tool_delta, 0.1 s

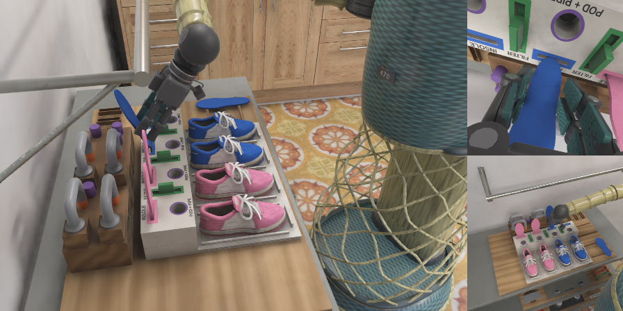R -205 563 818, -57 82 -10, 16 -1 -99, 45. Base. Camera 721, 0 63 78, 100 0 0

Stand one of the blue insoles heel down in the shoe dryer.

R502501503500494500497 B500500500
